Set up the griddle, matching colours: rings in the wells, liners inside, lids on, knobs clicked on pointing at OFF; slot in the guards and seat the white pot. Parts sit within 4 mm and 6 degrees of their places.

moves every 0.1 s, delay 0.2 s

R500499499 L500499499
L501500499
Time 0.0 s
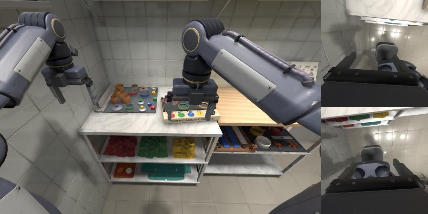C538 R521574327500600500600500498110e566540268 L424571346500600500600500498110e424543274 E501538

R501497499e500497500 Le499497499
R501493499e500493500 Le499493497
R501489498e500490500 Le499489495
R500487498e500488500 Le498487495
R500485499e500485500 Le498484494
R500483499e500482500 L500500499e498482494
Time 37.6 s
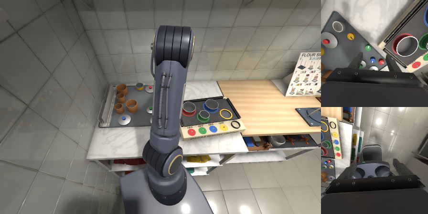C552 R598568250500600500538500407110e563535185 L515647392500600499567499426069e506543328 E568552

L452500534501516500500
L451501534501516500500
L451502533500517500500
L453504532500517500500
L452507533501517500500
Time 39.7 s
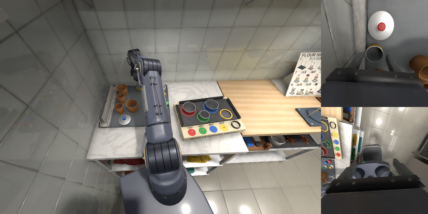C552 R598568250500600500538500407110e563535184 L458668432500600500505500400069e486585363 E568552

L500512499
L500505499
L500501499
hold
L499499499500500500484
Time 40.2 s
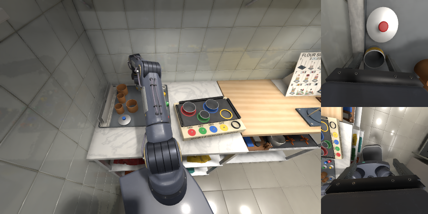C552 R598568249500600500538500407110e563535184 L458676432500600500505500400069e486589364 E568552

hold
hold
hold
hold
hold
hold
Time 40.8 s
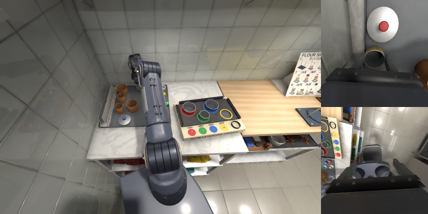C552 R598568249500600500538500407110e563535184 L458676432500600500505500400057e486590364 E568552

hold
L500492499
L501483498
L506470496
L513461492
L524459487500499500500e520464486
L535464481
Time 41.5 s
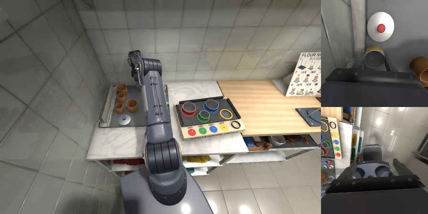C552 R598568249500600500538500407110e563535184 L460667432500600500505500400057e487585363 E568552

L543471477500498500500
L546477476500498500500
L547482475499498500500
L548486475499498500500
L549489475500498500500
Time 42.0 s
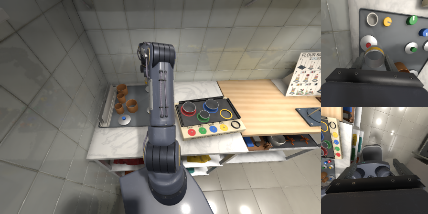C552 R598568250500600500538500407110e563535185 L480652422500600501508501400057e498565353 E568552

L549491474500498500500
L551492473500498499500
L551494474500498499500
L551496474500497500500
L551497474
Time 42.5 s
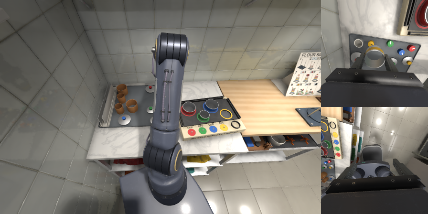C552 R598568250500600500538500407110e563535185 L505647409500600501511501401057e506552341 E568552

L551497474500498500500
L551498474499498499500
L550499474499498499500
L551499473500498500500
L552499473500498500500
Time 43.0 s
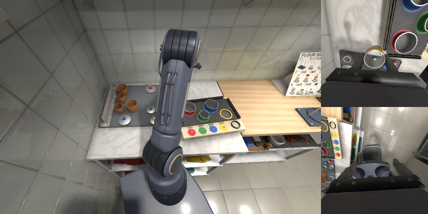C552 R598568250500600500538500407110e563535185 L529647398500600500515500401057e512547333 E568552

L550499474500497500500
L550499474
L550498474500498499500e524502491
L552498474500498499500e526503491
L552499474500497500500
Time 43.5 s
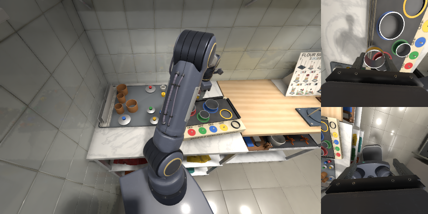C552 R598568250500600500538500407110e562535185 L558647384499600500519500402057e520546329 E568552

L550499474500498500500
L550500473500498499500
L550501474500498499500
L549505475500498500500
L538518481500499500500
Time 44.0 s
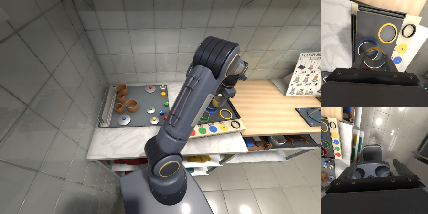C552 R598568250500600500538500407110e562535185 L585647371500600500524500403057e533549325 E568552

L524529488
L510528494
L503519497
L499508499
hold
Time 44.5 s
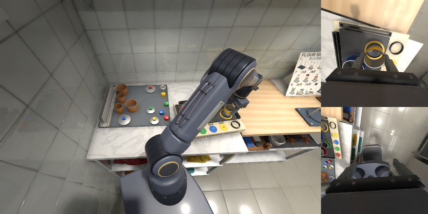C552 R598568250500600500538500407110e562535185 L599657364499600500525500403057e546556324 E568552

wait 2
L500500499
L500503499
L499505499
L499505500
L499505500
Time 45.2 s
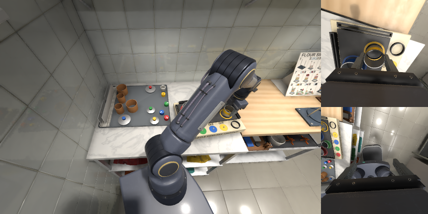C552 R598568250500600500538500407110e562535185 L599659364500600500525500403057e547557324 E568552

L499505499
L499505499
L499505499
L500505500
L500504499
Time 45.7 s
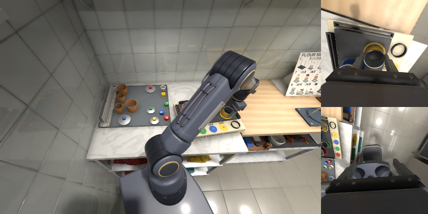C552 R598568250500600500538500407110e562535185 L599663364500600500525500403057e548559325 E568552

hold
L499499499
hold
hold
hold
L499499499500500500511
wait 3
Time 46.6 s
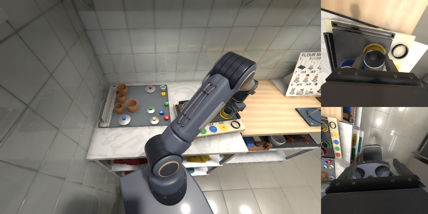C552 R598568250500600500538500407110e562535185 L599664364500600500525500403057e549560325 E568552

hold
hold
L499497500
L500491499
L499482499500500500516
L495470499
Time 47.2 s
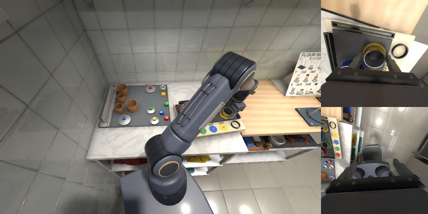C552 R598568250500600500538500407110e562535185 L599664364500600500525500403068e549559325 E568552

L486466501500499500500
L468473504500498500500
L452485506500495500500
L443493507500492500500
L444497507500489500500
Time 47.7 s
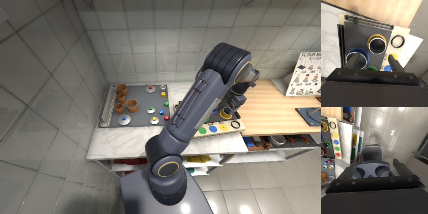C552 R598568250500600500538500407110e562535185 L591651365500600500527500404084e541552323 E568552

L443498507500488500500
L443499507500488500500
L444499507500488500500
L443499507500487501500
L443499507500487501500
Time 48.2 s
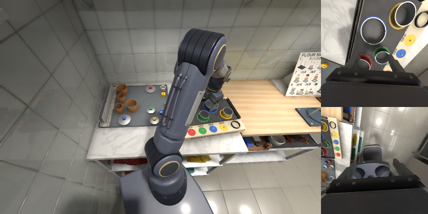C552 R598568250500600500538500407110e562535185 L562650369501600500545500411084e522543323 E568552

L444499506500487500500
L444499506500487500500
L445499506500488500500
L443499507500488501500
L444499507500487501500
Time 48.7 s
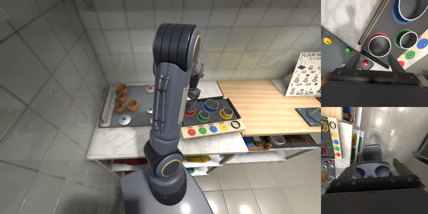C552 R598568250500600500538500407110e563535185 L536650372501600500563500422084e507539321 E568552

L443500507500487500500
L444500507500487500500
L443501507501487500500
L444501507501488501500
L444502507500488501500
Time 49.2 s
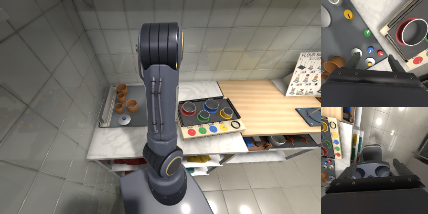C552 R598568250500600500538500407110e563535185 L504650377501600500580499440084e498538319 E568552

L443503507500487500500
L443504507500487500500e508510520
L444505506500488500500
L446508506500488500500
L447511506500489501500
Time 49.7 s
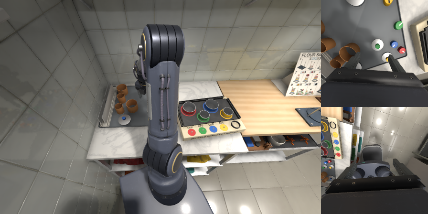C552 R598568250500600500538500407110e563535185 L475652380501600500592499460084e499541325 E568552

L452514505500492501500
L463516504501496500500
L477515502501498500500
L488512500
L497505499
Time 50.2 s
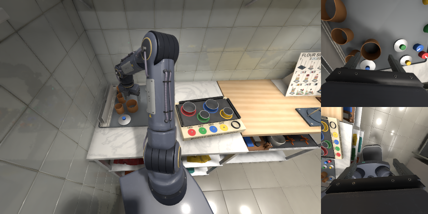C552 R598568250500600500538500407110e563535185 L452659383501600500596499473084e497551340 E568552

hold
L500499499
hold
L500502499
L500508499
L500515500
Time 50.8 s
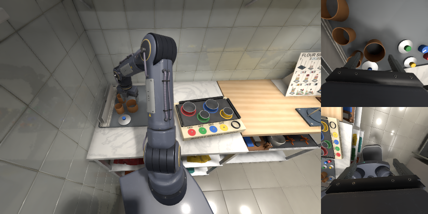C552 R598568250500600500538500407110e563535185 L450661384500600500596500473084e496554343 E568552

L500517500
L500515499
L499508498
hold
hold
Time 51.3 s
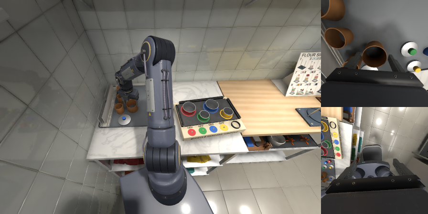C552 R598568250500600500538500407110e563535185 L450669384500600500596500474084e496558346 E568552

L500499499500500500486
hold
hold
hold
hold
hold
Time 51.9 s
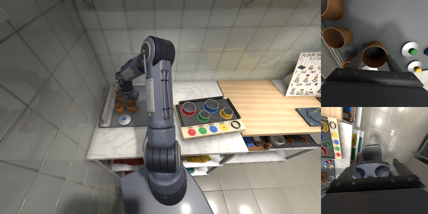C552 R598568250500600500538500407110e563535185 L450669384500600500596500473072e496558347 E568552

L500492499
L501483498
L504470498
L510460497
L522456496
L534458494
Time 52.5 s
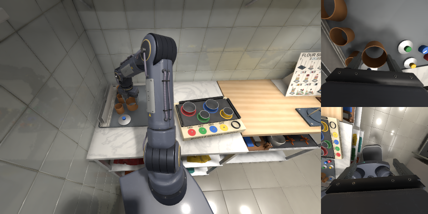C552 R598568250500600500538500407110e563535185 L451663383500600500596500474072e496554343 E568552

L544467493
L550475492
L553483491
L554488491
L556492491
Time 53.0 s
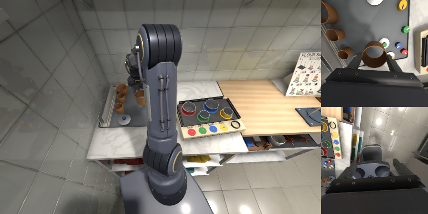C552 R598568250500600500538500407110e563535185 L472643381500600500596500473072e497540324 E568552

L557495491
L556498491
L557499491
L556499492
L556500491
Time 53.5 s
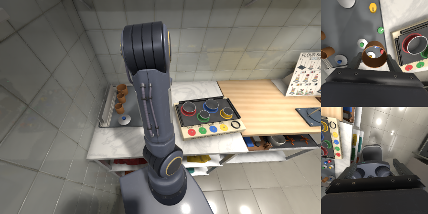C552 R598568250500600500538500407110e563535185 L501641377500600500596500473072e491537314 E568552

L557501491
L556502491
L551503492
L545504493e527503506
L531505495
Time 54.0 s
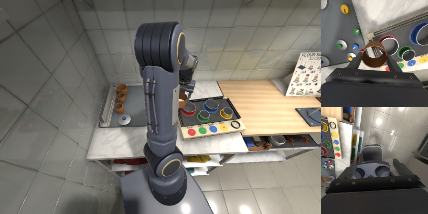C552 R598568250500600500538500407110e563535185 L530642373500600500596500473072e498537317 E568552

L519506496
hold
L501500499
hold
hold
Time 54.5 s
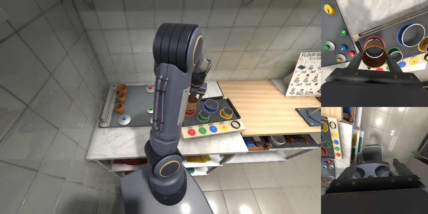C552 R598568250500600500538500407110e562535185 L542644372500600500596500473072e507539319 E568552

hold
L499502499
L499504499
L499505499
L499505499
L499505499
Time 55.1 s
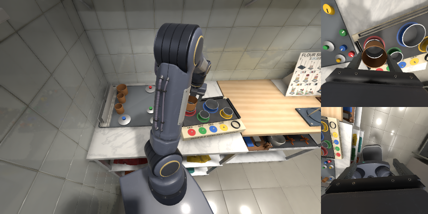C552 R598568250500600500538500407110e563535185 L542646372500600500596500473072e508539319 E568552

L500505499
L500505499
L499505499
L499505498
L499505498
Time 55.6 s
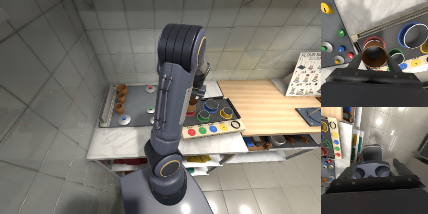C552 R598568250500600500538500407110e563535185 L542649372500600500596500474072e510539321 E568552

L500505499
L500505500
L499505499
L499505499
L500505499
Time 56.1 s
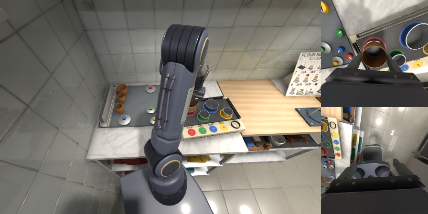C552 R598568250500600500538500407110e563535185 L542651372500600500596500474072e512540322 E568552

L500505499
L499505499
L499505499
L499505499
L499505499
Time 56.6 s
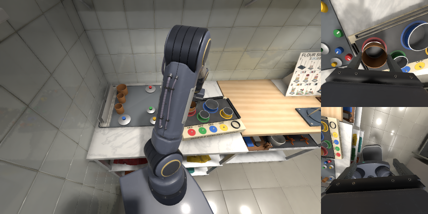C552 R598568250500600500538500407110e562535185 L542655372500600500596500473072e514541323 E568552

L499505499
L500504499
hold
hold
L499500499500500500511
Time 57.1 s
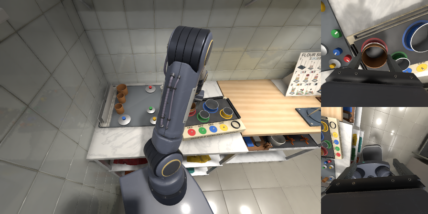C552 R598568250500600500538500407110e563535185 L542658372500600500596500473072e515542324 E568552

hold
hold
hold
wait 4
L500492499
L499484499500500500479
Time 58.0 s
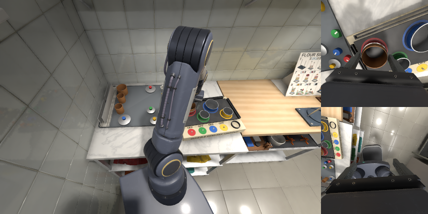C552 R598568250500600500538500407110e562535185 L542658371500600500596500473083e516542324 E568552

L494474499
L486468500
L469475501
L454487502500499500500
L444496503500498500500
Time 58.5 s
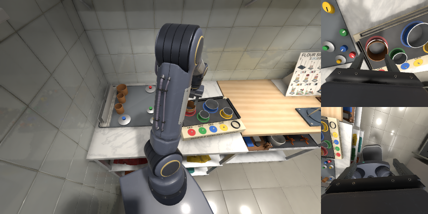C552 R598568250500600500538500407110e562535185 L539647372500600500596500473062e508539320 E568552

L444499503
L444500502500498500500
L444499502
L443499502500498500500
L443499502
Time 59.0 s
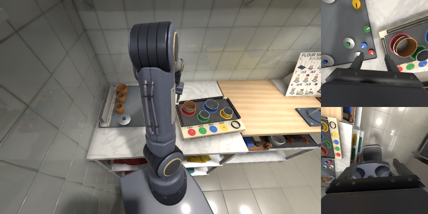C552 R598568250500600500538500407110e563535185 L511646373501600500597499476062e495537316 E568552

L443499503500498501500
L444499503
L444500503500498501500
L444501502
L444502503501498500500
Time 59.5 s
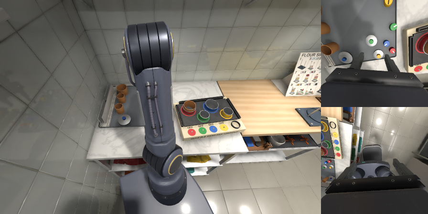C552 R598568250500600500538500407110e563535185 L482645375500600500598500479062e492537315 E568552

L443504503
L445506502500499500500
L445508502500499501500
L445511502
L448516502501498500500
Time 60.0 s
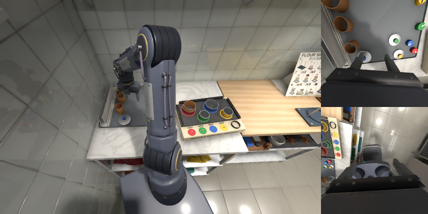C552 R598568250500600500538500407110e563535185 L453648377501600500598499482062e497543328 E568552

L457522502
L467525501
L481522500
L491515499
L498507499
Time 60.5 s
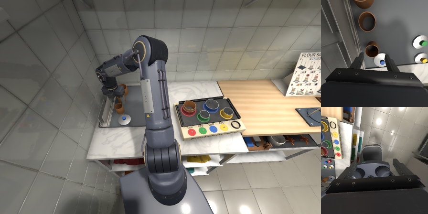C552 R598568250500600500538500407110e563535185 L433657378501600500599499484062e490557345 E568552

hold
hold
hold
L500507499
L500514499
L500518499e500512510
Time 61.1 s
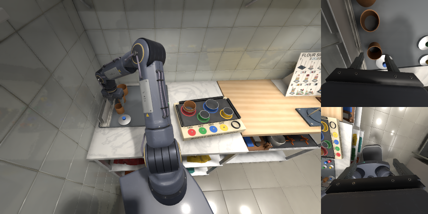C552 R598568250500600500538500407110e563535185 L430661378500600500599500484062e488560347 E568552

L500516499
L500510499
hold
hold
L500499499500500500486
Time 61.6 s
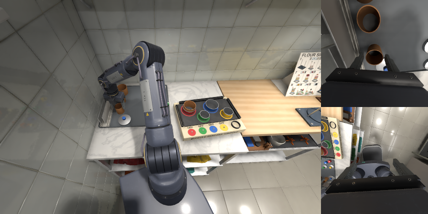C552 R598568250500600500538500407110e563535185 L430669378500600500599500484062e488564351 E568552

hold
hold
hold
hold
hold
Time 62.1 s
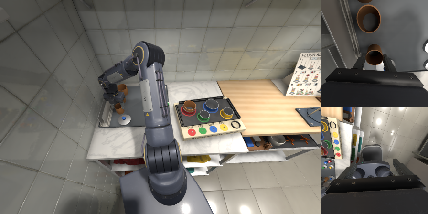C552 R598568250500600500538500407110e563535185 L430669378500600500599500484050e488564351 E568552

L500492499
L501483498
L507469498
L516459497
L530457497500501500500
L541462496500502500500
L550470495500503500500
